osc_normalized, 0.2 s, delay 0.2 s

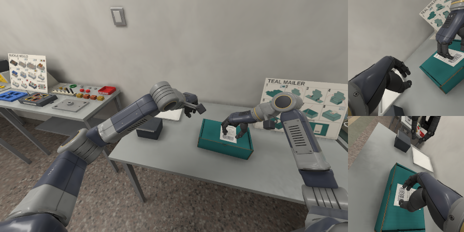R 507 -291 111, 0 0 -100, 60 80 0, 36, tips 15 21 124, 24 72 126, 6 72 125, -10 40 66, -22 39 60. L 564 -100 198, 25 -18 -95, -78 54 -31, 14, tips 15 -32 124, 24 -61 126, 7 -61 125, -10 -40 66, -21 -39 60. Base. Head -2 38. Camera 120 -5 538, 78 -3 -62, -4 -100 0

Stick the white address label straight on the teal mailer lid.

[-0.088, -0.175, 0.116, 0.036, -0.048, -0.128, 0.25, 0.000, 0.000, 0.000, 0.000, 0.000, 0.000, 0.000, 0.000, 0.000, 0.000, 0.000, 0.000, 0.000, 0.000, 0.000, 0.000, 0.000, 0.000, 0.000, 0.000, 0.000, 0.71, 0.000, 0.000, 0.000, 0.000, 0.000, 0.000, 0.000, 0.000, 0.000, 0.000, 0.000, 0.000, 0.000, 0.000, 0.000, 0.000, 0.000, 0.000, 0.000, 0.000]
